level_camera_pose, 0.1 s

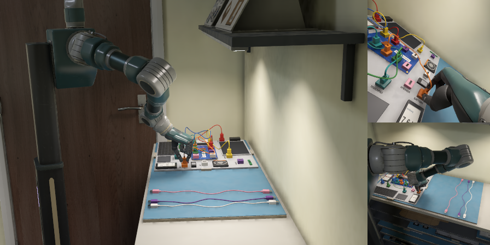R -13 538 1683, 7 100 6, 100 -7 5, 2, tips 16 34 123, 16 58 125, 7 45 63, -10 43 56, -22 42 51. Camera 593, -1 23 97, 100 3 0
R497635671507600506600493505002t500500500i500500500m500500500r500500500l500500500

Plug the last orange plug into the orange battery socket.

R497636670506600505600493505000t503533485i506467482
